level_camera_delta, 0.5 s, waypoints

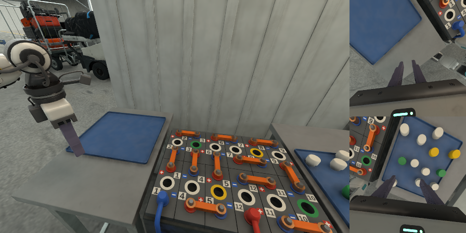R 591 343 178, -1 100 6, 100 1 10, 87. L -296 312 306, 0 100 0, 73 0 -68, 30. Base. Camera 463, 0 54 84, 100 0 0

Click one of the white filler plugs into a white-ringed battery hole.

R562542480504502499463 L500500500500500500500 B500500500
